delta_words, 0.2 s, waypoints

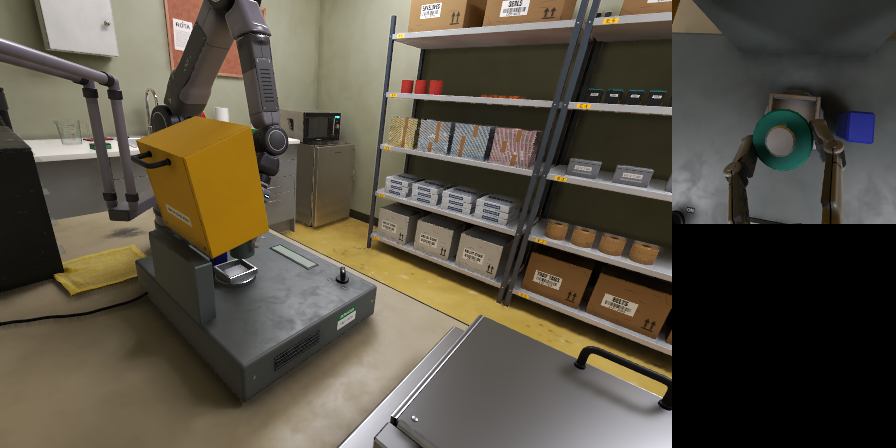R -166 270 595, -19 88 -43, -92 0 40, 47. Camera 436, 2 36 93, 100 -6 0

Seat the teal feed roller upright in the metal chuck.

R left 8 down 4 near 1 cw 1 close 17
